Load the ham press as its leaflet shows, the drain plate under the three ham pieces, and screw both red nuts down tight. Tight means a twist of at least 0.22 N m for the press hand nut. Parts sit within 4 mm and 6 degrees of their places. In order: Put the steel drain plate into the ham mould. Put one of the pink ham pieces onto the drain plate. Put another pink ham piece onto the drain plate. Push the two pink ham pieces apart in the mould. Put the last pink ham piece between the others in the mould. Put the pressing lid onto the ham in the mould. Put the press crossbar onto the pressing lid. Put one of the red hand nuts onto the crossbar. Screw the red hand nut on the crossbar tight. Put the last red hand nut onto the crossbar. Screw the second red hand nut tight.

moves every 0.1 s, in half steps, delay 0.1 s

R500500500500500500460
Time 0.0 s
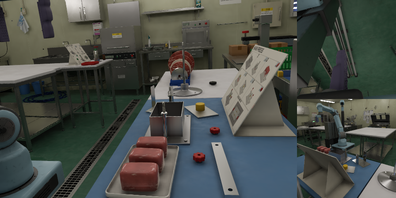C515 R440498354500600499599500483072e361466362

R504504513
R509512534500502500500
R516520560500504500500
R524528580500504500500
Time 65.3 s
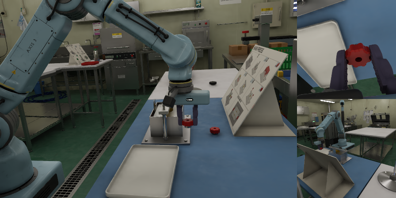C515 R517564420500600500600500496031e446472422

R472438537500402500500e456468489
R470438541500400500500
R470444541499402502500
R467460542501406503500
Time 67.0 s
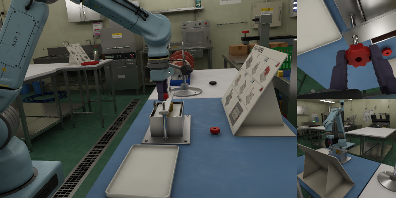C515 R505554436500600500538500593031e435465419

R500530500
R498518499
hold
R500504500
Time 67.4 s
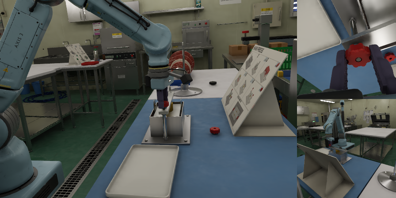C515 R505559436500600500538500593031e436465420

hold
R499504502500506500500
R495504504500544500500
R492504507500586500500
R490504511500604500500
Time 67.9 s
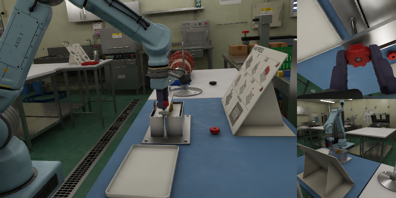C515 R504559436500600500558500582031e435465422

R492504511500608500500
R495504513502606501500
R497504514502608501500
R502504514500608500500
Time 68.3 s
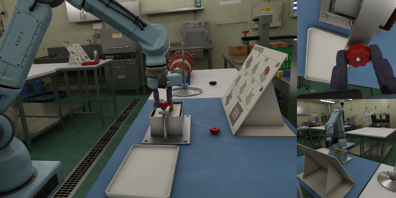C515 R503559439500600500599500515031e433465428

R504504513500608500500
R507502513500608500500
R508502511500608500500
R511502508500606500500e500514543
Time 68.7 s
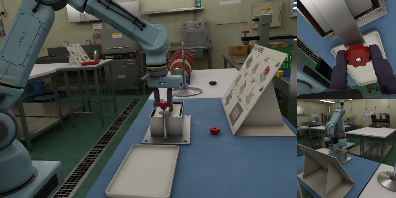C515 R504559442500600500579500439031e433467435

R512502506500608500500e501518546
R513502505500608500500e503518542
R513502500500608500500e506520541
R513502498500606500500
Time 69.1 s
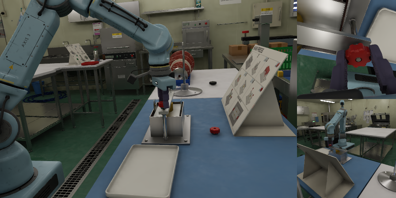C515 R506559443500600500510500401031e434471445

R513502496500606500500
R511502492500606500500
R509502491500608500500
R508502489500608500500
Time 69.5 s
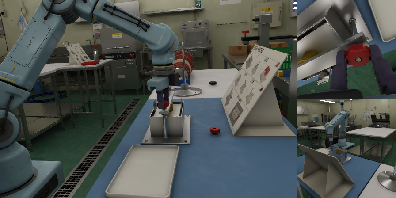C515 R509559442499600500435499424031e435476453

R506502488500608500500
R503502486500606500500e506538548
R500502487500606500500
R498502487500608500500
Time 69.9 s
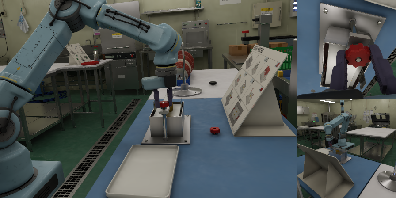C515 R510559439499600500400499494031e437484463

R496502487500608500500
R492502489500608500500
R489502490500608500500
R489502492500606500500
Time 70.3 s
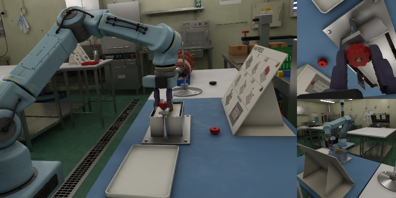C515 R509559436499600500427499568031e438493472

R487502495500606500500
R486502497500608500500e508564545
R487502500500606500500
R488502501500588500500
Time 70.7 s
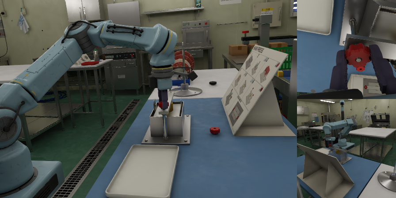C515 R506559435499600500499500600031e439506481

R492502503500564500500
R495502502500536500500
hold
hold
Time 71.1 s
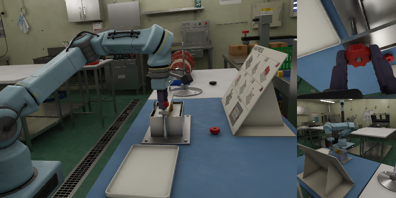C515 R505559435500600500538500593031e440511484

R500502500500500500514
hold
hold
hold
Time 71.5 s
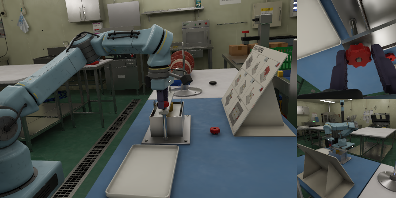C515 R505560435500600500538500593044e440511484

R500500500
R498498495500494500500
R499498488500482500500
R507498490500448500500
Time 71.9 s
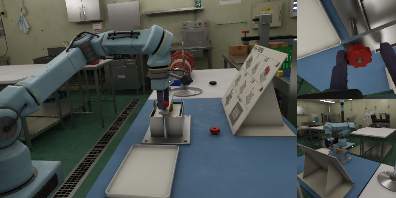C515 R505559434500600500534500594045e440509483

R516500495500414500500
R519500499500400500500
R519498503500396500500
R518498509500396500500
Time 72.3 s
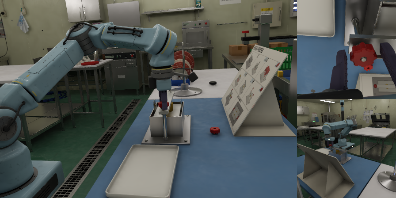C515 R508559434499600500471500596045e439497475

R515500510500396500500e497458462
R513500514500396500500
R511498517500396500500
R506498519500396500500
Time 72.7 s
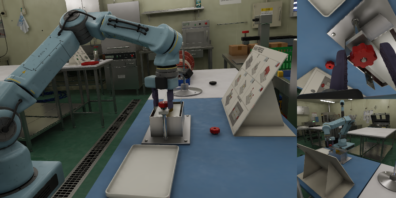C515 R511559436499600500411499545045e438488466

R504500518500396500500
R501500521500396500500
R495500518500396500500
R491500518500396500500
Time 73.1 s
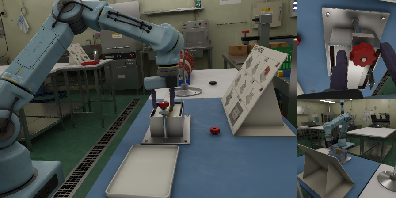C515 R512559441499600500405499468045e437480457

R490498515500396500500e490472468
R486498513500398500500
R483500511500396500500
R481500506500396500500
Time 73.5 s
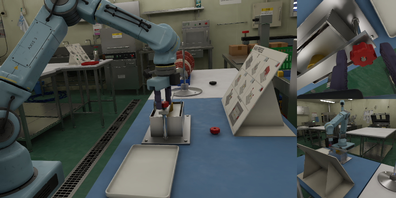C515 R509559444500600500457500410045e435473449

R480500503500396500500
R480500499500396500500
R480500494500396500500
R482500491500396500500
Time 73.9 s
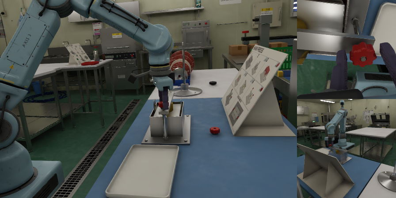C515 R505559444500600500536500407045e433468439

R486500488500396500500
R489500486500396500500
R490498484500396500500
R494500481501396498500
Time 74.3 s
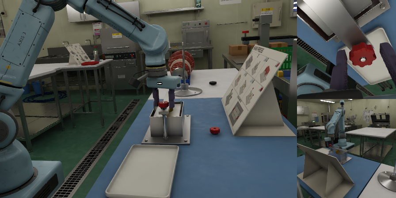C515 R502559441500600500592500461045e432465431

R497500480501398498500
R501500480500396500500
R505500482500396500500
R509500482500394500500
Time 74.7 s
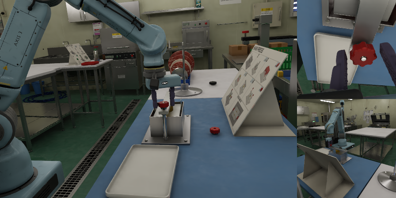C515 R501559437500600500593500538045e434464423

R512498486500398500500
R514500494500416500500
R514502503500436500477
R509500505500464500500
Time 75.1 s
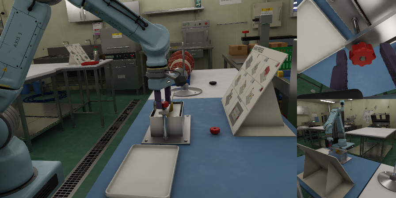C515 R504559435500600500547500588045e436465419

R504500502
hold
hold
hold
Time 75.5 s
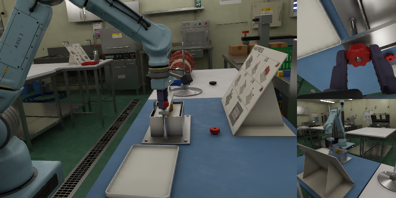C515 R505559435500600500537500593031e437466419

hold
hold
R495500504500546500500e493498519
R492500507500590500500
R490500511500606500500
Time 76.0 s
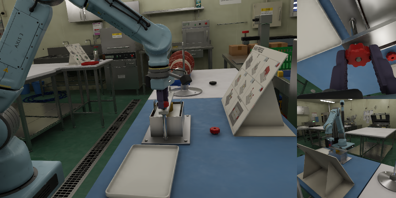C515 R504559436500600500558500581031e436465422

R494502512500606500500
R495502513500604500500
R498502512500606500500
R502502514500606500500
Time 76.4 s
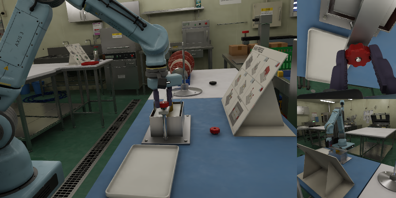C515 R503559439500600500599500515031e434465428

R504502513500606500500
R507502513500604500500
R508502511500604500500
R511502508500606500500
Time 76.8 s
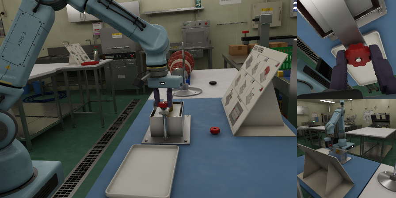C515 R504559442500600500579500439031e433467435

R512502506500608500500e502518544
R514502503500606500500e501520546
R513502500500604500500
R514502498500606500500
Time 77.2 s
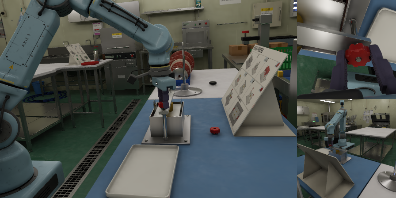C515 R506559443500600500510500400031e434471445

R513502496500606500500
R513502493500606500500
R510502489500604500500
R508502489500604500500
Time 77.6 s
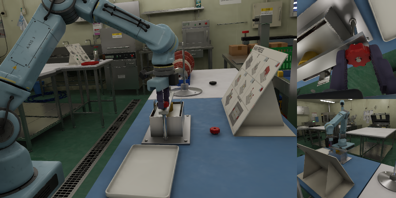C515 R509559442499600500435500424031e435476453

R506502488500606500500
R503502486500606500500e506536548
R500502487500604500500
R498502486500606500500
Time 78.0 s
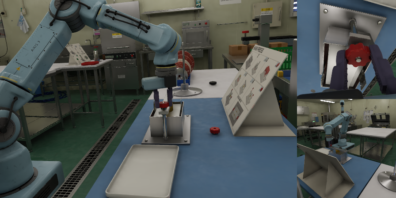C515 R510559439499600500400499495031e437484463

R496502487500606500500
R492502489500604500500
R489502490500604500500
R489502492500606500500e508556545
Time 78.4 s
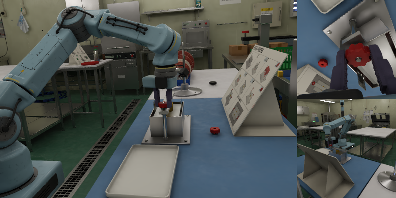C515 R509559436499600500427499568031e438493472

R488502494500606500500
R486502497500606500500
R487502500500604500500
R488502501500586500500
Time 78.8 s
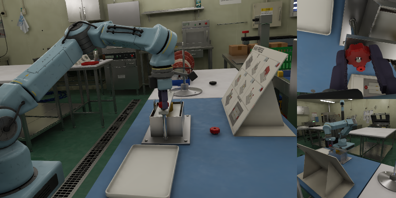C515 R506559435499600500500500600031e439505481

R492502503500562500500
R495502502500534500500
hold
R500502500
